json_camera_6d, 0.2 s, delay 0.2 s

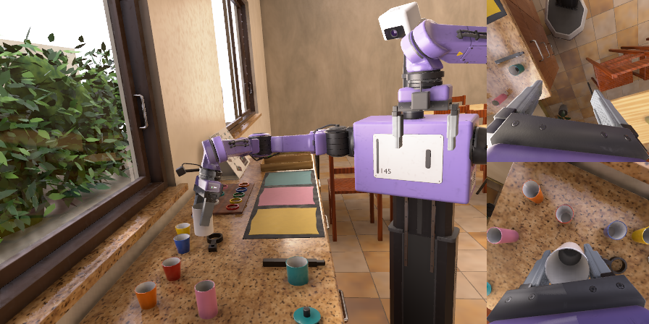R -129 170 1019, -21 98 7, -45 -16 88, 60. L 397 -42 741, 10 97 23, 77 7 -63, 94. Base. Camera 543, -10 -97 -23
{"right": {"position": [-0.129, 0.170, 1.019], "rotation": [-0.866, -0.154, -0.476, -0.454, -0.159, 0.877], "gripper": 0.060}, "left": {"position": [0.397, -0.042, 0.741], "rotation": [0.627, -0.240, 0.741, 0.772, 0.066, -0.632], "gripper": 0.094}, "base": [0.000, 0.000, 0.000]}

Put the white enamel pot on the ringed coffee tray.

{"right": {"position": [-0.141, 0.145, 1.122], "rotation": [-0.934, -0.180, -0.310, -0.275, -0.196, 0.941], "gripper": 0.054}, "left": {"position": [0.398, -0.042, 0.740], "rotation": [0.627, -0.240, 0.741, 0.772, 0.065, -0.632], "gripper": 0.094}, "base": [0.000, 0.000, 0.000]}
